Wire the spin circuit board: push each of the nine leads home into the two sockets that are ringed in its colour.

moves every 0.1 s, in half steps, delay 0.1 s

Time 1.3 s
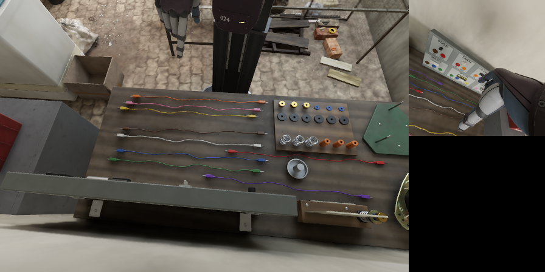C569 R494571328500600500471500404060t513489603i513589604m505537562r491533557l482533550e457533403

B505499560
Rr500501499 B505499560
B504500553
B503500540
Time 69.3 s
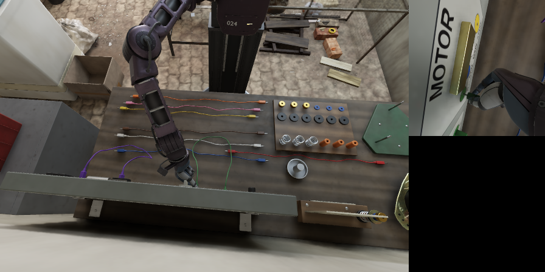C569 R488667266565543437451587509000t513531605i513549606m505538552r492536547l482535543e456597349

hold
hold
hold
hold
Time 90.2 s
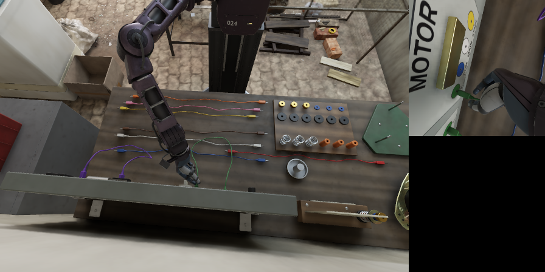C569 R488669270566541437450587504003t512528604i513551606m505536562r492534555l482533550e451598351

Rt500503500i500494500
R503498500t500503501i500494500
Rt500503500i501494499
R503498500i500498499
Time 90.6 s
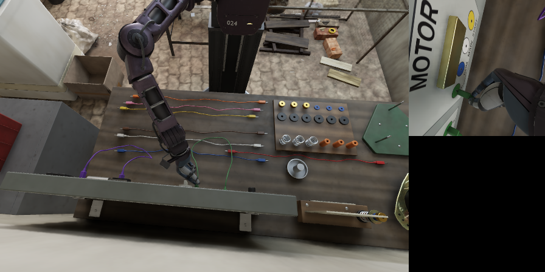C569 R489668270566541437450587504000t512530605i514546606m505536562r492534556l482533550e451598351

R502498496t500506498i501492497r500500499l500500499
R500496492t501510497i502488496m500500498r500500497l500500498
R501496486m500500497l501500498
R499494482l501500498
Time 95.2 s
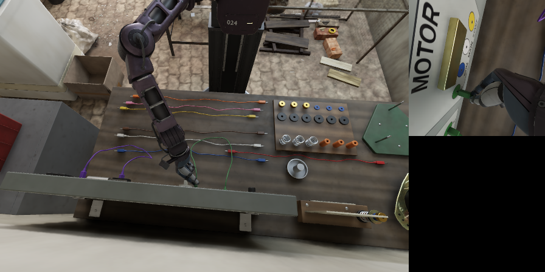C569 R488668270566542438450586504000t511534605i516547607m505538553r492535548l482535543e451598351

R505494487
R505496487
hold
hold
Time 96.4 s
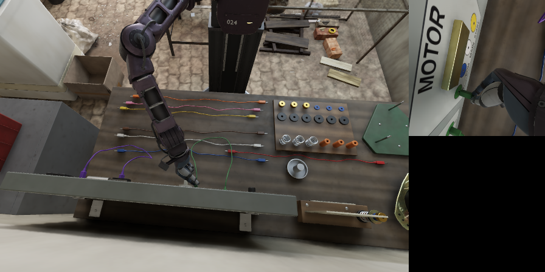C569 R488667269566542438450586505000t509534605i513548607m505538553r491536547l482535543e452599351

hold
R504496483
R504494483
hold
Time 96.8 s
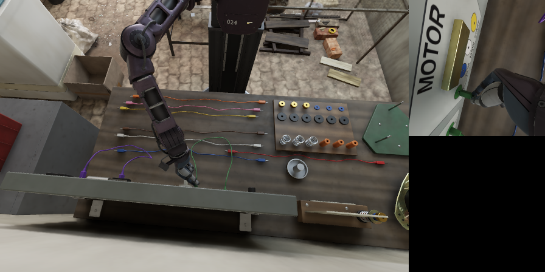C569 R488668269566542438450586505000t509534605i513548607m505538553r491536547l482535543e452599351

hold
R502492482
hold
R505492482
R508494485
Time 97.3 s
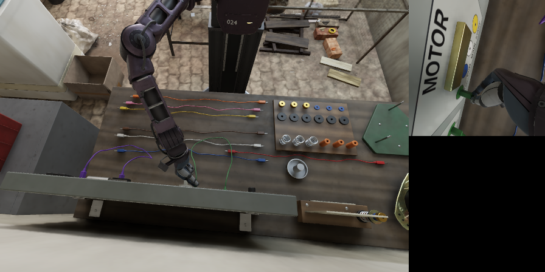C569 R488667268566542438450586505000t509534605i513548607m505538553r491536547l482535543e452599351

R505494485
R505496485
hold
R505494485
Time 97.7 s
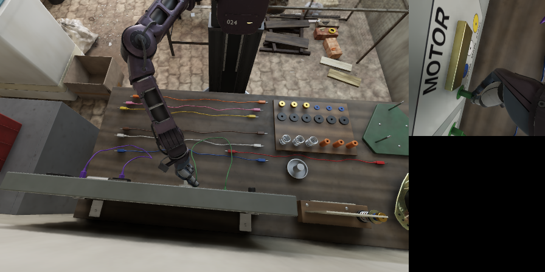C569 R488667268566542438450586505000t509535605i513548607m505538553r491536547l482535543e453599350

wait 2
R505500493
R504504502
R504504504
R504504507r500501499
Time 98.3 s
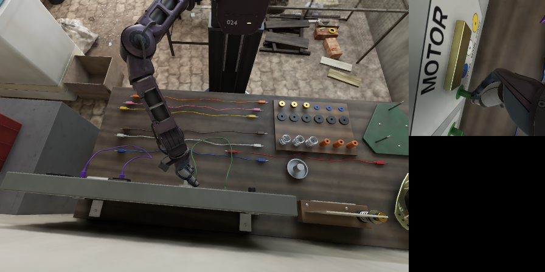C569 R488668268566541437450587504000t511534605i513547607m505538553r491536547l482535543e452599351

R504502507t503509497i502488496m500499502r500500501l500500501
R501498507t501498499i500500499m500498506r501497503l500499502
R494492514t501491499i499508499m500500506r500498505l501498506
R483486523500498503500t500490499i499510499m500499507l500499504
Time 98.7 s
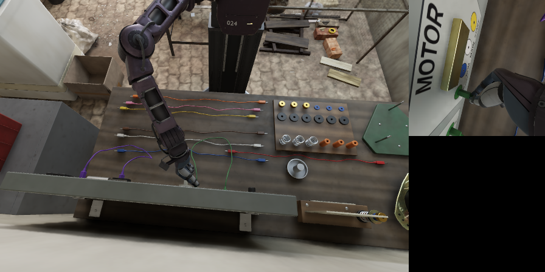C569 R488668269566541437450587504000t512531605i514547606m505537557r492534549l482535544e450598352

R464474541502488511500i499509499m500499503r500500503l500499502
R448468556505478520500t500496500i499504500m500499503l500500501e443472541
R443464565507468529500i500501500r500500502l500500501e438474551
R443464568510462534500e445476550
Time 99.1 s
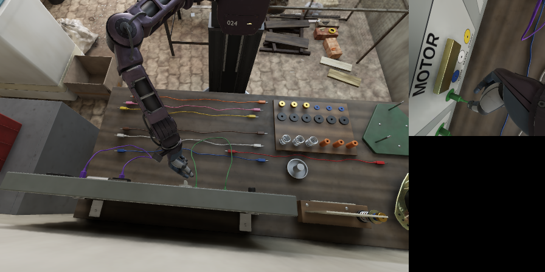C569 R479663278568549446441581500010t512523604i512556605m505536562r492534553l482533548e440592360

R451466562510460537500r500500502l500500501e459480541
R459470553510458537500e469484534
R464476547511458539500e479486525
R468478542510460537500l501499501e486478521
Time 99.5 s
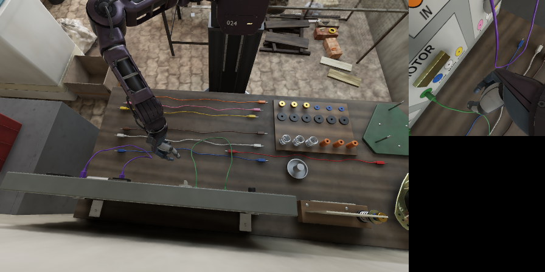C569 R468657292564571470424563484010t512523604i513556605m505536562r492534555l482533549e432588367

R471480540508460539500e489478518
R473482538508460539500e488490516
R473486536510460537500e491490514
R473488533510460537500e494488511
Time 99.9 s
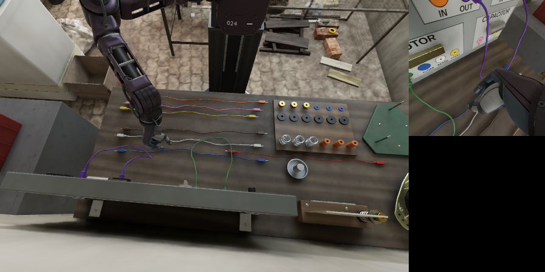C569 R461654301547588492417541464010t512523604i513556605m505536562r492534555l482533550e430584371

R473490533511460539500e497486508
R473492533511460539500e497486508
R473494530510460537500e497488508
R470496530510460537500e494486514
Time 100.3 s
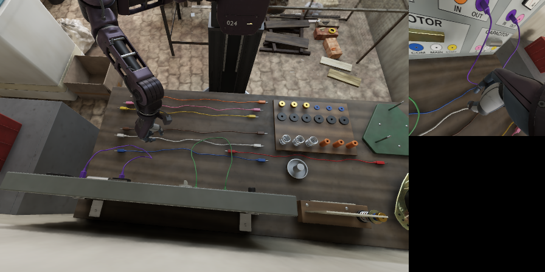C569 R454653308520597509422522441010t512523604i513556605m505536562r492534555l482533550e429581373

R468500530510460537500
R468504530510460537500
R465508527508460539500
R461512525510460537500
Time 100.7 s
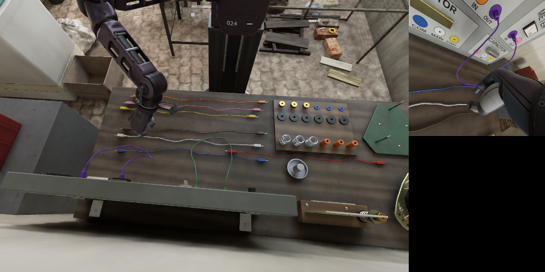C569 R445653314488598517439507421010t512523604i513556605m505536562r492534555l482533550e427580376

R456518524510460537500
R452524522508460536500e479524525
R445532520508460536500e473544530
R437540514508462539500e472554534
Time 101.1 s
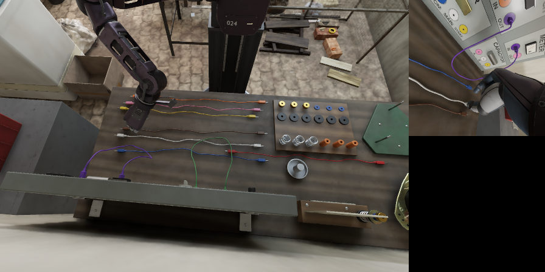C569 R434657319457589516465500406010t512523604i513556605m505536562r492534555l482533550e423585381

R435552500508464536500e477560529
R437562484507466531500e487564515
R455558471505474523500e497552497
R478546464504484516500
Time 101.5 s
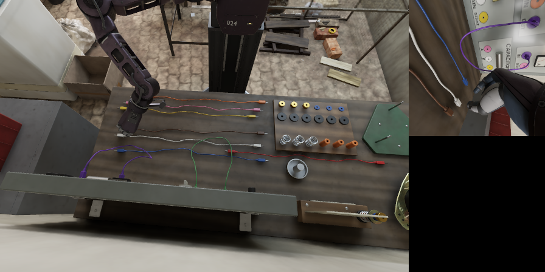C569 R419669318434575507490500400010t512523604i513556605m505536562r492534555l482533550e421597384

R494530467500492508500
R500516479e504528496
R500506492
hold
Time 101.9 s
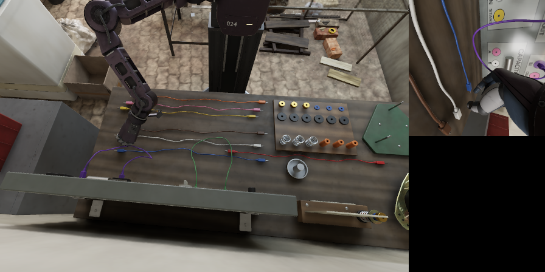C569 R417675311430571504495501400010t512523604i513556605m505536562r492534555l482533550e422602381

hold
hold
hold
R496498487
R491500473500498497500e505512493
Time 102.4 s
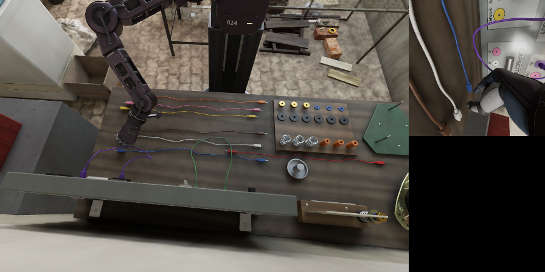C569 R417675311430571503495500400010t512523604i513556605m505536562r492534555l482533550e423602381

R489506461500496494500
R488514460499496493500
R491524473
R498530491500498497500t500505500i500496500
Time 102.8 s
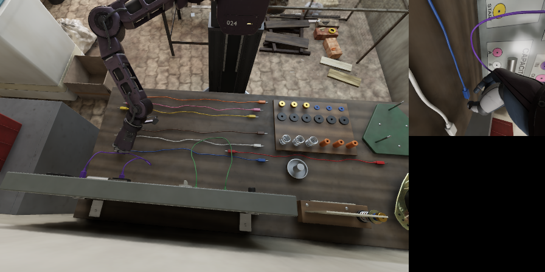C569 R414677303433574502497500400010t512523604i513556605m505536562r492534555l482533550e425605377

R503526500
R501516501499500499500t500505500i500496500
Rt500504500i500495500
Rt501505500
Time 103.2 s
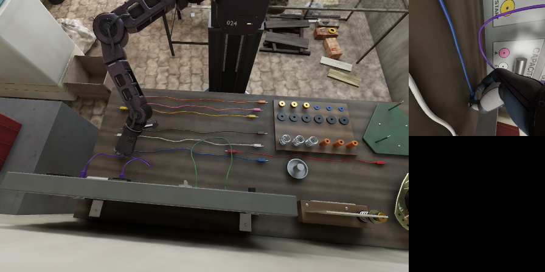C569 R414682302434575501498500400004t512527605i513552605m505536562r492534555l482533550e426608376

R501504501i501494500
Rt501501500i501495500
R500498503t501506498i501492498m500500499
R500490506t501512496i502487495m500500497r500500498l500500498
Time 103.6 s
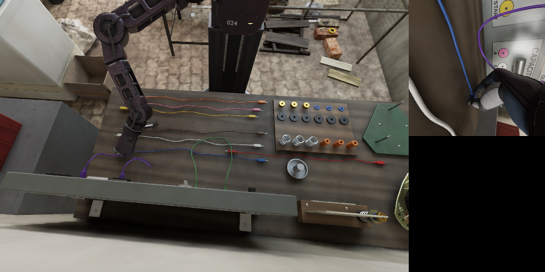C569 R414682302434575501498499400001t512529605i513551607m505536562r492534555l482533550e426608376

R502478514
R504466529t501509497i502491497m500500497r500500497l501500498
R508464544t501507498i501494498m500500497l501500498
R505466553r500500498
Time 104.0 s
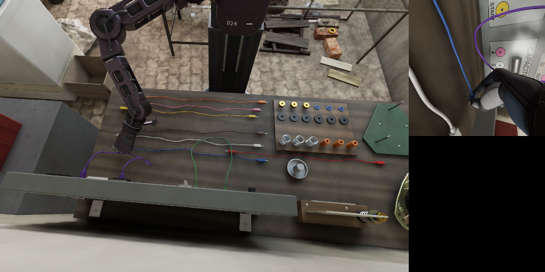C569 R414677306434575501498500400001t512530605i513549606m505536559r492533553l483533548e422604382

R505476544i501493498m500501498r500501498l500501499
R504484529t500508498i501491498l500501499
R504492513i501492498
Rt501507498i501493498
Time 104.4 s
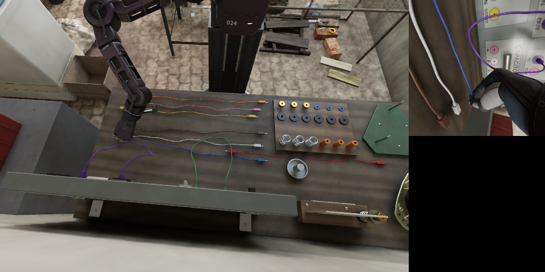C569 R415672314434575501498500400001t512530605i513549606m505537557r492534551l482534546e419603389

hold
hold
hold
hold
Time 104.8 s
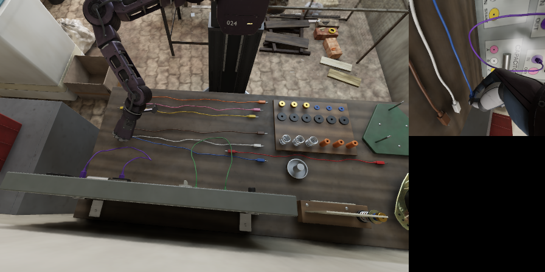C569 R415672314434575501498500400001t513530605i513549606m505537557r492534551l482534546e419603389

hold
hold
hold
hold
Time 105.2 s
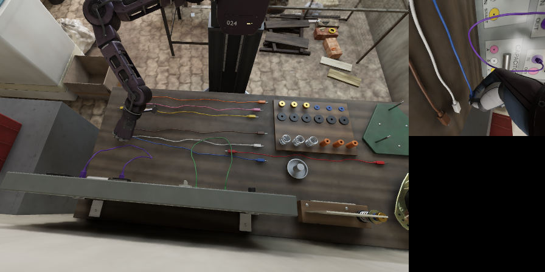C569 R415672314434575501498500400001t513530605i513549606m505537557r492534551l482534546e419603389

hold
R501486501t500509498i501491497m500500501
R508470500504496502500t501513496i502487495m500500499r500501499l500500499
R534460496514486503500m500500498r500501498e500474494
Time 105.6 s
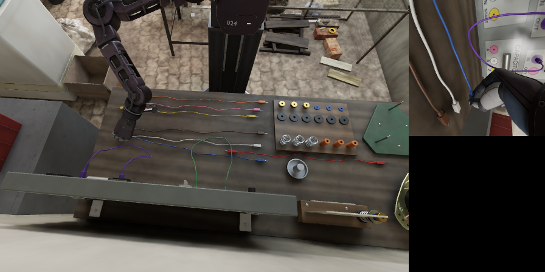C569 R415671314434575501498501400001t512530605i513549606m505537557r492534551l482534546e418602389

R564458490524476505500l500500498
R587470485531468504500t501515495i502486495m500500498r499500498
R596484483535462503500t501514496i502488496m500500498r499501498
R588494487534458501500l500501499
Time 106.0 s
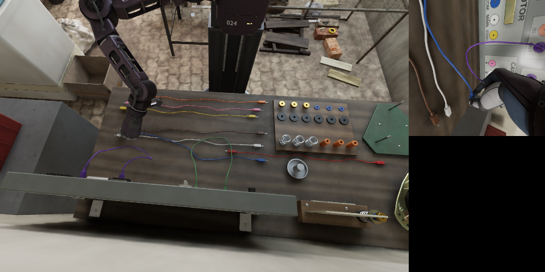C569 R429664312431572502517519403001t512530605i513549606m506537555r492535548l482534544e421596382

R581496488531456499500t502513496e521478464
R575496491529452496500i502486495e521478467
R571496492526450493500t502515494i503484494e517478477
R570498490520450490500t502517493i503482493
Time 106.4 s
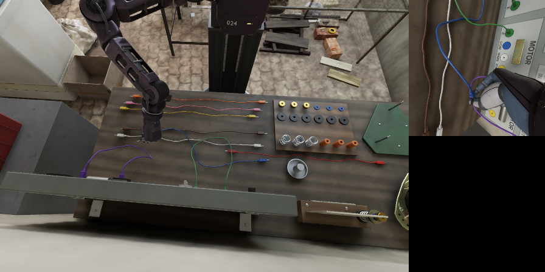C569 R446663309432573495548539422000t512530605i513549606m506537553r491536547l482535543e426592375

R568498492513448488500t503520492i504480491
R571496492505446487500t503522491i504477490
R573496490499446487500t504524489i505475488
R573498482492448488500t504525489i505475488
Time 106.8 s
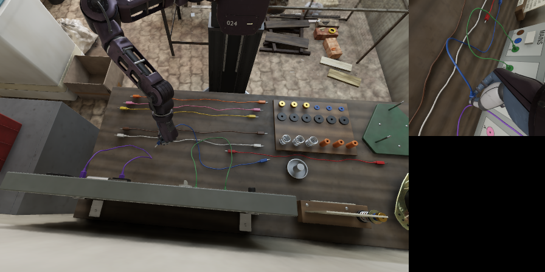C569 R461663306444580476577539450000t512531605i514549606m506537553r491536547l482535543e428591372

R571502468485448489500
R560508445481450491500e524508470
R545512421478454493500e533506462
R525514409476462495500
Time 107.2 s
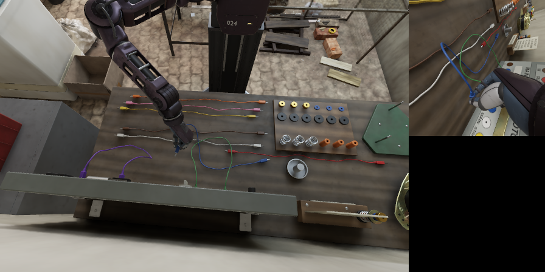C569 R475664296464579450593529478000t512531605i513549606m506537553r491536547l482535543e433592366

R508516406476470498500
R498512415484484501500
R496510430494494500500
R496506455
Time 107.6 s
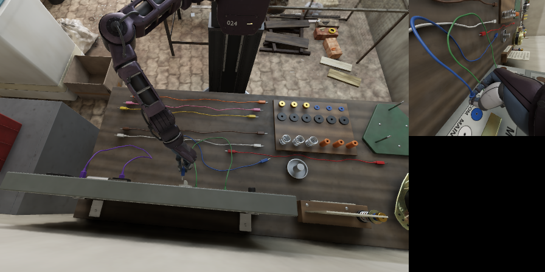C569 R478666276475572435596526492000t512531605i513549606m506537553r491536547l482535543e441601358

R497504473
Rt504522491i504478490m500501499
R501500499t503515495i503485495l500501499
Rt503512496i502487496
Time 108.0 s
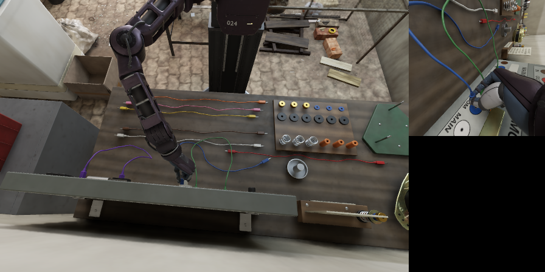C569 R477667271476572435596525493000t512531605i514549606m506538553r491536547l482535543e443604357

Ri501487495
hold
hold
hold
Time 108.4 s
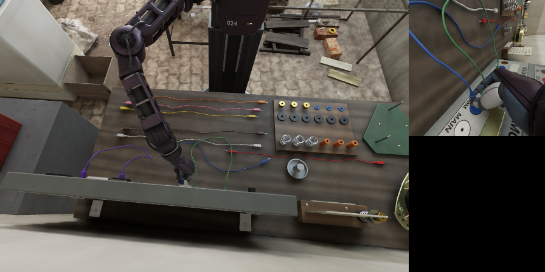C569 R477668271476572435596525492001t513530605i513549606m506538552r491536547l482536542e443604357

R503496497
R503494492503500500500
R502496490
R502498490
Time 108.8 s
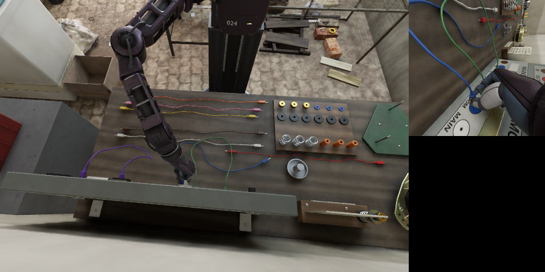C569 R477667270476573436596525493001t513530605i513549606m506538552r491536547l482536542e445605356

R502498490
R500498489
R500498489
R499498487t500516494i503485494
